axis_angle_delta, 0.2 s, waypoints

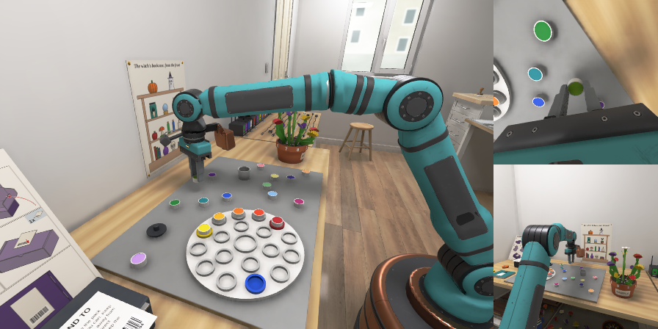R 886 333 70, 0 -1 -100, 96 -27 0, 28. Camera 414 820 417, 46 -78 -42, -86 -52 2

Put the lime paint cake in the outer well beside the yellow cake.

position: -4.2 4.6 0.4; rotation: 0.92 0.15 0.37 0.2; gripper: 0.0
